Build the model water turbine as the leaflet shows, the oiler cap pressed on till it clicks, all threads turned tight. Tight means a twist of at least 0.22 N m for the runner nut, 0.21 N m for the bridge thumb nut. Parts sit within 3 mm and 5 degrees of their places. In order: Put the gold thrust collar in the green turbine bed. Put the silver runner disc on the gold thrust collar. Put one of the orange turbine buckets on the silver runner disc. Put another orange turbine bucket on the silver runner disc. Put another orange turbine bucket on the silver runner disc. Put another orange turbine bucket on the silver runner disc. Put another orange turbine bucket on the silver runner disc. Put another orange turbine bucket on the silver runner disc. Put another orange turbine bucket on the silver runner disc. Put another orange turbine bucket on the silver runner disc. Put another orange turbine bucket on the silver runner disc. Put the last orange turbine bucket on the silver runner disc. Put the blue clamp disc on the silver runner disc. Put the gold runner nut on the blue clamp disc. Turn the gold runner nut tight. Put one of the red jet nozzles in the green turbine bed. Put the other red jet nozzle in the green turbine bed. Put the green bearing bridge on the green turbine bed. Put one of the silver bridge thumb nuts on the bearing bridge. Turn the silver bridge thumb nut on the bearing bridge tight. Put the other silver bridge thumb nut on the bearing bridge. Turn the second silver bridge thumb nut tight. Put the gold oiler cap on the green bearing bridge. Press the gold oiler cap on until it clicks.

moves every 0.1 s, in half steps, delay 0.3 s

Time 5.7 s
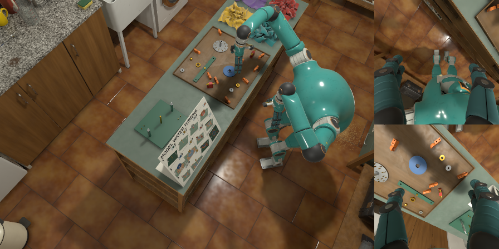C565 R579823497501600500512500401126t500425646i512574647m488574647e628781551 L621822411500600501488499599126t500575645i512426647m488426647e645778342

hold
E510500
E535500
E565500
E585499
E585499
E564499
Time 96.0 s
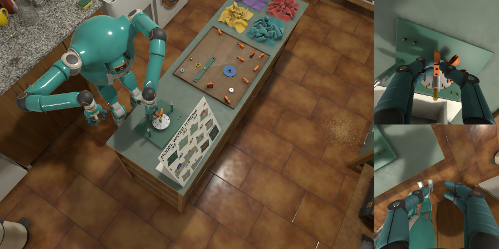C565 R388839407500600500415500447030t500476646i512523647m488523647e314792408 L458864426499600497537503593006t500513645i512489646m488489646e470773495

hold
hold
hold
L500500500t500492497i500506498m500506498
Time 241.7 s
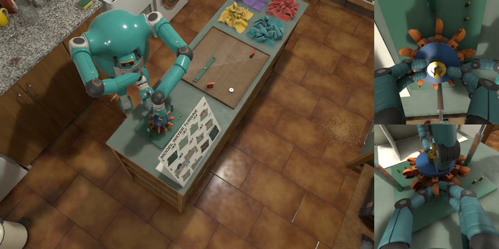C565 R460869438542558430414500449005t500487646i512510647m488510647e391797433 L471863422500600500416500554035t500527629i512475631m488474631e505798488

L500500500500396500500
L500500500500396500500
L500500500500398500500e498486501
L500498500500398500500
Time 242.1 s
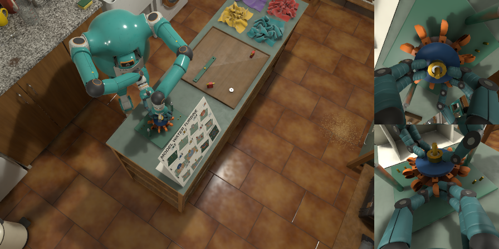C565 R460869438542558430414500449005t500487646i512510647m488510647e391797433 L471863422500600500402500479035t500527629i512475631m488474631e505797488

L500500500500398500500
L500500500500396500500
L500500500500396500500
L500500500500396500500
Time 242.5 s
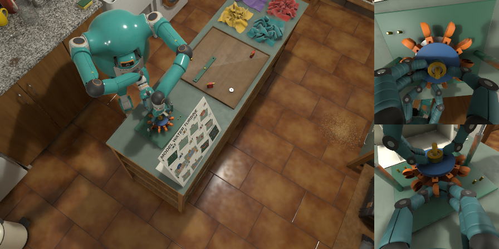C565 R460869438542558430414500449005t500487646i512510647m488510647e391797433 L471863422500600500445500417035t500527629i512475631m488474631e504795488

L500500500500398500500
L500500500500398500500
L500500500500398500500
L499500502500396500500e494482500
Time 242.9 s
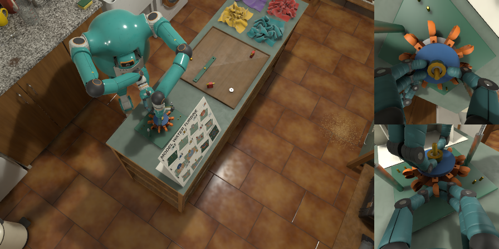C565 R460869438542558430414500449005t500487646i512510647m488510647e391797433 L471863422500600500520500402035t500527629i512475631m488474631e504793488

L499500502500396500500
L498500499500396500500
L500500500500398500500
L500498500500398500500
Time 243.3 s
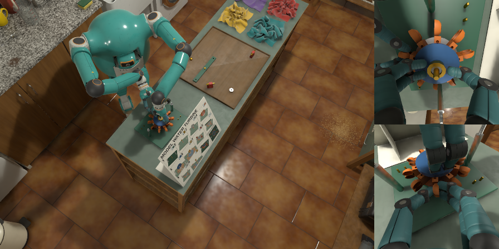C565 R460869438542558430414500449005t500487646i512510647m488510647e391797433 L471863422500600499583500445035t500527629i512475631m488474631e503790489

L500500500500398500500
L500500500500402500500
L500500500500418500500
L500500500499442502500
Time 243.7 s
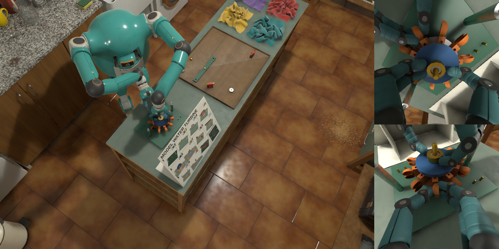C565 R460869438542558430414500449005t500487646i512510647m488510647e391797433 L471863422500600499598500519035t500527629i512475631m488474631e501788489

L500500500500470500500
L502500501500490500500
L500500500
hold
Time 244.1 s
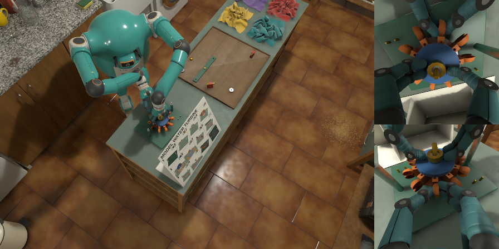C565 R460869438542558430414500449005t500487646i512510647m488510647e391797433 L471863422500600499580500561035t500527629i512475631m488474631e501786489

Lt500495501i500505500m500504500
L500500500500502500500t500494501m500505500
Lt500495500i500505500m500505500
L500498500500504500500t500502500i500505500m500505500
L498498499500506500500t500502499i500501499m500501499
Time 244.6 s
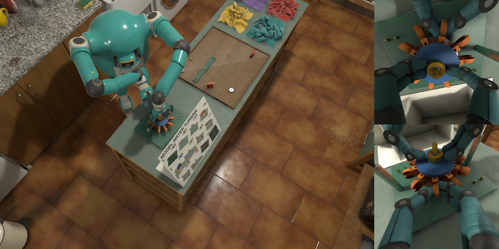C565 R460869438542558430414500449005t500487646i512510647m488510647e391797433 L471863422500600499579501561031t500525630i512477631m488476631e501786489

L498498499500506500500t500495496i500505497m500505497
L500500500500506500500t500486493i500509495m500509495
L500500500500508500500t500482491i500513494m500513494
L500498500500514500500t500484492
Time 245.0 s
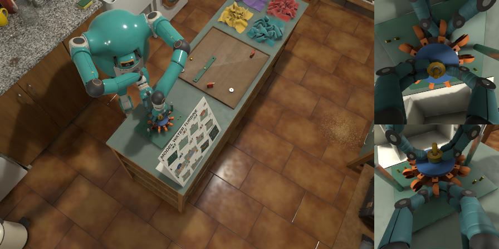C565 R460869438542558430414500449005t500487646i512510647m488510647e391797433 L471863422500600499581501558028t500525630i512480631m488480631e501786489

L500498500500530500500t500483491i500515493m500515493
L500500500500548500500
L500500500500574500500
L500500500500594500500
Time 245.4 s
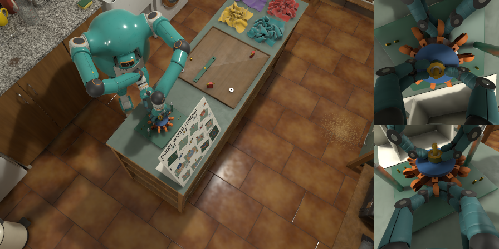C565 R460869438542558430414500449005t500487646i512510647m488510647e391797433 L471863422500600500586501550025t500522629i512481630m488480630e501787489

L500500500501604498500
L500500500500608500500
L500500500500606500500e502506499
L500500500500606500500
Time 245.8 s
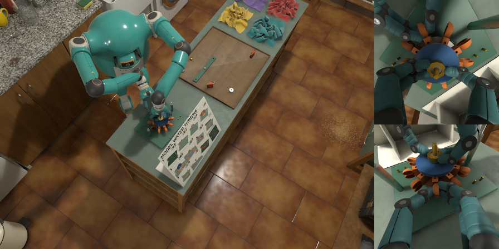C565 R460869438542558430414500449005t500487646i512510647m488510647e391797433 L471863422500600500600500493024t500522629i512481631m488480630e502789488

L498500499500608500500
L500500500500608500500
L500500500500606500500
L500500500500606500500
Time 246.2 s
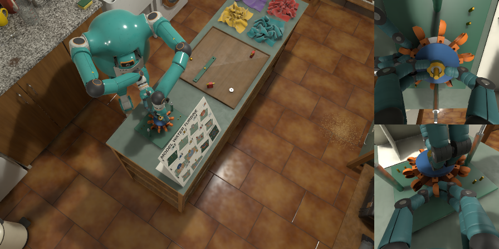C565 R460869439542558430414500449005t500487646i512510647m488510647e391798433 L471863422500600500564500423024t500522629i512481631m488480630e503792488

L500500500500606500500
L499500502500604500500
L499500502500584500500
L499500502500562500500
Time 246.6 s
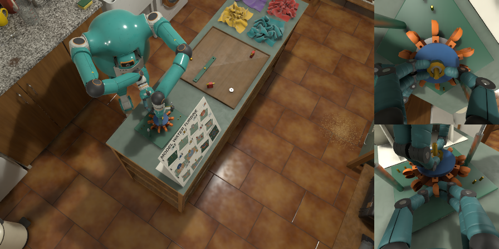C565 R460869439542558430414500449005t500487646i512510647m488510647e391798433 L471863422500600500488500401024t500522629i512481631m488480630e504794488

L499500502500532500500
L499500502500510500500
hold
hold
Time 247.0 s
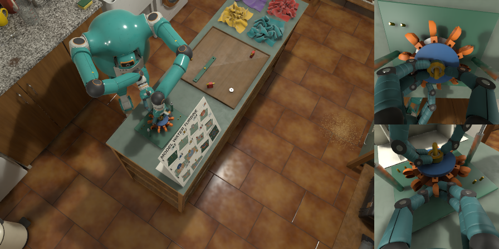C565 R461869439542558430414500449005t500487646i512510647m488510646e391798433 L471863422500600500437500422024t500522629i512481631m488480630e504796488

L499500502500532500500e499494502
Rt500515493i500488495m500493498 L499500502500558500500
L499500502500542500500
hold
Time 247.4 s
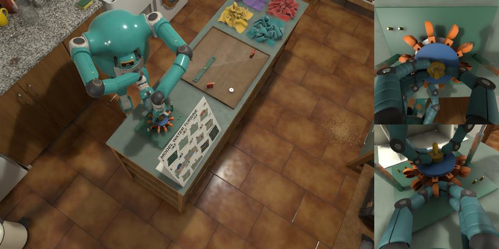C565 R461869439542558430414500449005t500487646i512510647m488510646e391798433 L471863422500600500434500425024t500522629i512481631m488480630e504795488

hold
Rt500511495i500491496m500495498 L500500500500496500500
R496498501t500504499i500497499m500498500 L500500500500492500500
Rt500499500i500501500m500501500
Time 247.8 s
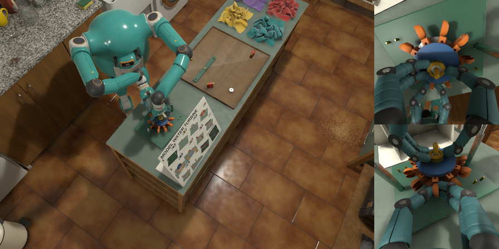C565 R461869439542558430414500449005t500487646i512510647m488510647e391797433 L471863422500600500418500443024t500522629i512481631m488481630e504796488

R496496505t500498500i500502500m500502500 L499500502498498499500
R489486518t500497500i500503500m500503500
R481474532t500497499i500505500m500505500
R477468539t500491499i500511500m500510500e508476508
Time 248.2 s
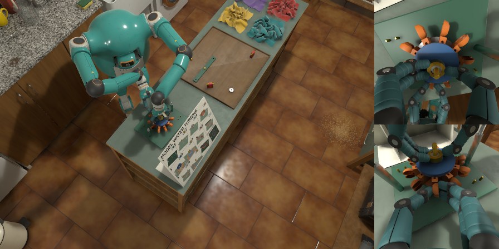C565 R460869439542558430414500449009t500485646i512511647m488511647e391797433 L471863422500600500420500440024t500522629i512481631m488480631e504795488

R480470536t500494499
R490484522499500502500
R498496508
R499500502
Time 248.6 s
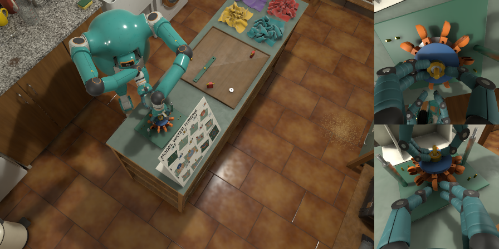C565 R456863445542558430414500449022t500479646i512518647m488518647e392793434 L471863422500600499421500439024t500522629i512481631m488480631e504795488

hold
L499500502500498500500
L499500502500480500500
L499500502500464500500
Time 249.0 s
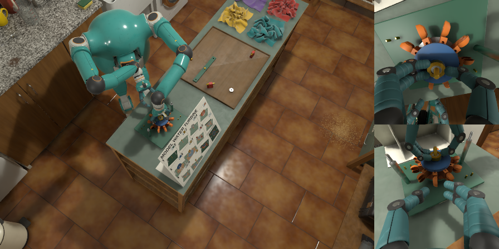C565 R455862447541558430414499449028t500477645i512522647m488522647e393793434 L471863422500600499421500439024t500522629i512481631m488480631e504795488

L499500502500472500500
hold
hold
Lt500487493i500511494m500511494
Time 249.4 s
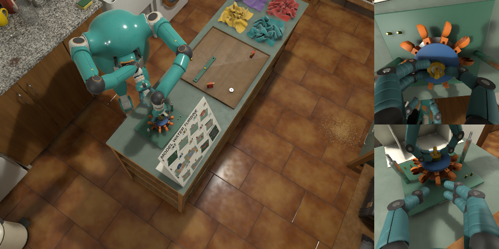C565 R455862447541558430414499449028t500477645i512522647m488522647e393793434 L471863422500600499432500426024t500522629i512481631m488480631e504795488

L499498502t500495498i500504498m500504498
Lt500501500i500499500m500499500
L499494502t500502500i500498500m500498500
L499482502t500503500i500496500m500496500
L500474500t500504500i500495500m500495500
L500482500t500503500i500495500
Lt500501500
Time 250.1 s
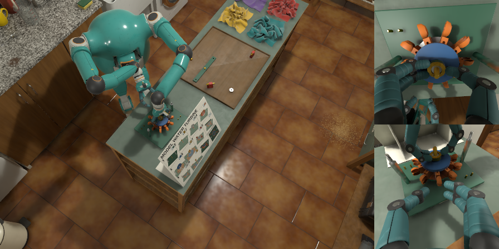C565 R455862447541558430414499449028t500477645i512522647m488522647e393793434 L471862422500600500433500426028t500525630i512480631m488479631e504794489

hold
hold
L500486500
L500474500
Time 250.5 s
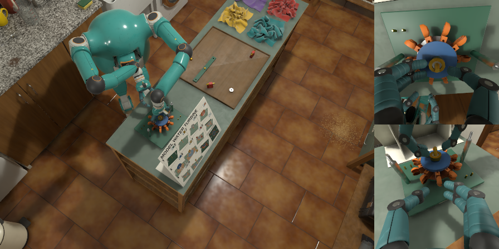C565 R455862447541558430414499449028t500477645i512522647m488522647e393793434 L471859422500600499433500426035t500527629i512475631m488475631e504793489

L500480500
hold
hold
hold
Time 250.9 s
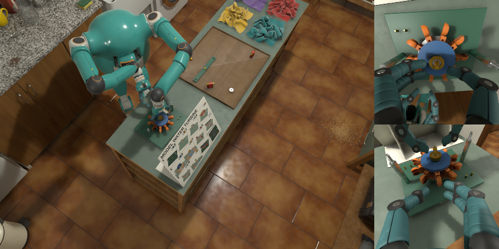C565 R455862447541558430414499449028t500477645i512522647m488522647e393793434 L470855422500600499433500426035t500527629i512474631m488474631e504791489

Lt500505506i500494505m500494505
Lt500518514i500480514m500480514
Lt500534516i500463516m500463516
Lt500539510i500460510m500460510
Lt500525503i500473502m500473502
Lt500516499i500487499m500487499
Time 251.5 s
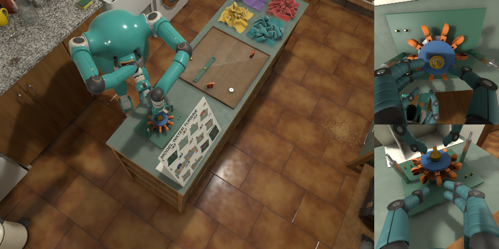C565 R455862447541558430414499449028t500477645i512522647m488522647e393793434 L471855422500600499433500426060t500538640i512461641m488461641e504791489

Li500496499
Lt500504499
R499498502 L502496501t500496500i500504500m500504500
R492486512 L505478504500504500500t500488500i500512500m500512500
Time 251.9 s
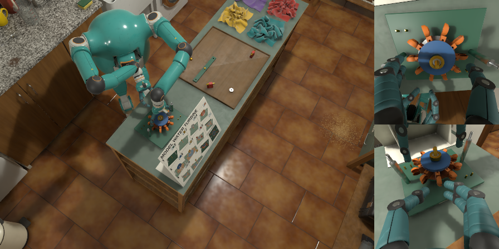C565 R455862447541558430414499449028t500477645i512522647m488522647e393793434 L471855422500600499433500426126t500574646i512426647m488426647e504791489

R479472523502502501500 L513458512500512500500
R458456517509502505500 L532450528500528500500t500491499i500510499m500510499
R437446503516502509500 L552454546502542501500t500493499i500510499m500510499
R423448477522504512500 L568470561502556501500t500494500i500511500m500511500
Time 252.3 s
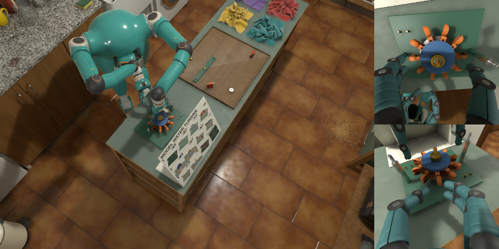C565 R453859450541558430414499449028t500477645i512522647m488522647e393791435 L472851423500600499430500429111t500565646i512437647m488436647e505789491

R421456457527506516500 L580492570502566501500t500494500i500512500m500512500
R421460449531506517500e347458491 L584502571500568500500t500494500i500512500m500512500
R419460446531506515500e345464507 L586504572500570500500t500493500i500512500m500512500e564498582
R419460446529506514500 L582508573502570501500t500492500i500512500m500512500
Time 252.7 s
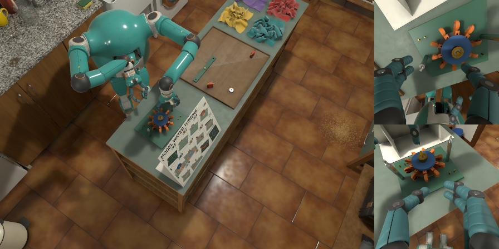C565 R437848446533572439412500452028t500477645i512522647m488522647e370781430 L486844436500600500407500462091t500557646i512449647m488449647e519786503

R419458446529506514500 L582512573502568501500t500491500i500512500m500512500
R419462448531504517500 L582522571502568501500t500491500i500512500m500512500
R419462448531504517500 L583522569502568501500t500491500i500506500m500506500
R416468452531506515500 L582524571502568501500t500491500i500505500m500505500
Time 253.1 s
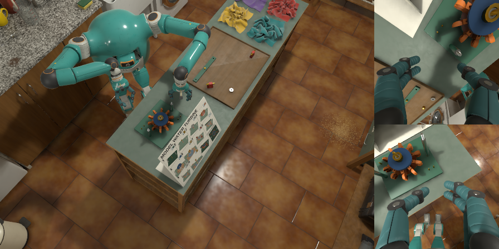C565 R419840435522587456410501455028t500477645i512522647m488522647e338776433 L504846452500600499401500513067t500548646i512463647m488463647e532788522

R411476454531508515500e433504531 L582524571500568500500t500488500i500504500m500504500
R406484464529510514500e441504531 L582524571500568500500t500488500
R404496473530512512500 L580524570500568500500t500493499i500507499m500507499
R406516488526514511500 L579524568500568500500t500497500i500501500m500501500
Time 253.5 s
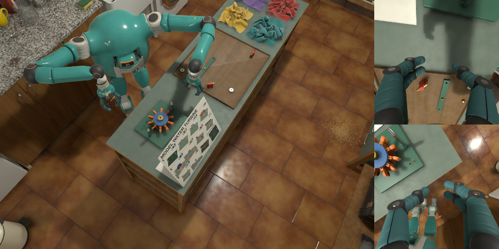C565 R400833424511597478409501460028t500477645i512522647m488522647e319777440 L523851468500600500420500561048t500536646i512471647m488471647e539791541

R412528503521516508500 L577524565501564498500t500498500
R433532510515514506500 L565524556501554498500
R457526513509508505500 L552522546500544500500
R479516509503504503500 L534522528500530500500
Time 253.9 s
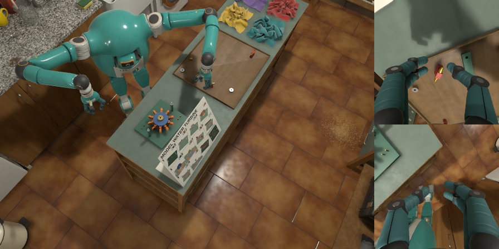C565 R380835422502600496405501470028t500477645i512522647m488522647e307780447 L540856483500600500460501591038t500529646i512474646m488474646e541792558

L517522513500514500500
L507514506500506500500
hold
hold
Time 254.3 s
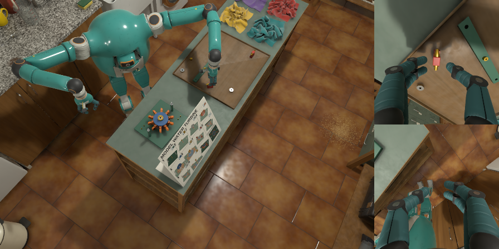C565 R374839424500600500404500474028t500477645i512522647m488522647e303782450 L548861490500600499482501598037t500528646i512474647m488473647e541792564

hold
hold
L501512496t500495500i500505500m500505500e500498494
L502522494502500499500e501500488
L501526496t500495500i500505500m500505500
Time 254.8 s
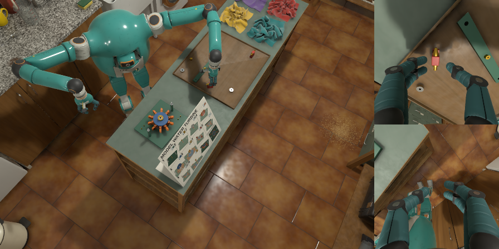C565 R374839424500600500404500474028t500477645i512522647m488522647e303782450 L548862490500600499483501598037t500528646i512474647m488473647e541792564

L501528498t500495500i500505500m500505500
L500522500t500495500i500505500m500505500
R500500500 L500514500t500495500i500505500m500505500
L500508500t500495500i500505500m500505500
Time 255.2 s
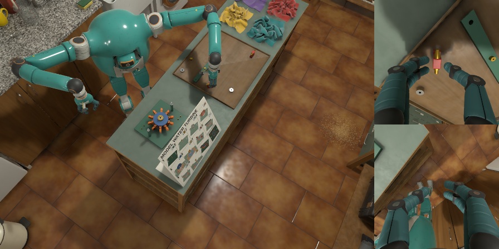C565 R374839424500600500404500474028t500477645i512522647m488522647e303782450 L549867489501600501483500599026t500522646i512479647m488479647e541793562

L500504500t500495500i500505500m500505500
Lt500497500i500505500m500505500
Lt500497499i500502499m500502499
Lt500492497i500505498m500505498
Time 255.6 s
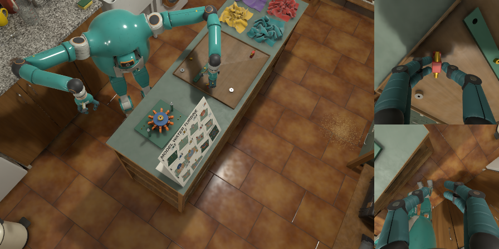C565 R374839424500600500404500474028t500477645i512522647m488522647e303782450 L549869489501600500483500598015t500517646i512484647m488484647e541793561

Lt500487494i500508496m500508496
L500498500t500486494i500510496m500509496
L499478498500498500500m500510496
L491454493500490500500
L467442478500466500500
L442442461500440500500
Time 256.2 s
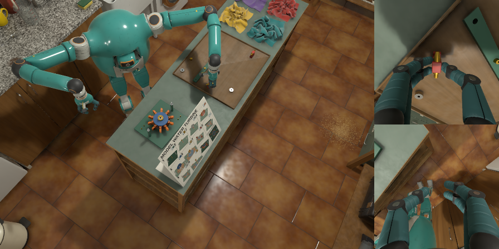C565 R374839424500600500404500474028t500477645i512522647m488522647e303782450 L549869489501600501483499598013t500515645i512485646m488485646e541793562

L427452449500424500500
L422462443502416501500e498490439
L420468443502414501500e493488429
L418468444501414498500e489488428
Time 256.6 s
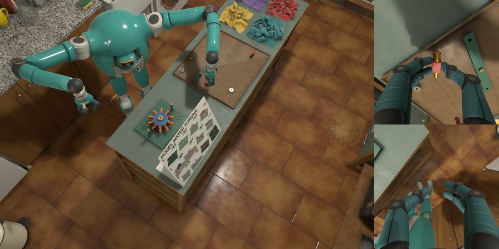C565 R374839424500600500404500474028t500477645i512522647m488522647e303782450 L540857483501600500452500588013t500515645i512485646m488485646e541791556

L420468445500414500500e486488432
L420468443500414500500
L419468442500412500500
L420468445500412500500
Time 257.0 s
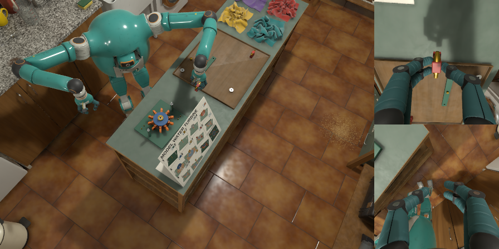C565 R374839424500600500404500474028t500477645i512522647m488522647e303782450 L522849470501600501409500541013t500515645i512485646m488485646e539789540

L420468445500412500500
L419468442500412500500e458476428
L419472442498412499500e452470433
L420478445498412499500
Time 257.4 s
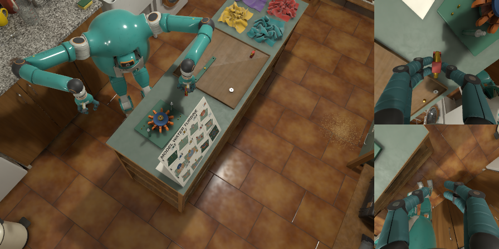C565 R374839424500600500404500474028t500477645i512522647m488522647e303782450 L504842458499600501403500476013t500515645i512485646m488485646e532785524

L420492445499412502500
L420504443499412502500
L419516442500414500500
L419522442498414499500
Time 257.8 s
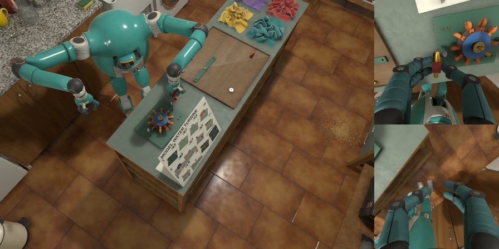C565 R374839424500600500404500474028t500477645i512522647m488522647e303782450 L486837445499600500438499421013t500515645i512485646m488485646e521781508

L420524445498414499500
L420524445498412499500
L420524443498412499500e415502447
L419524442498414499500e410506452
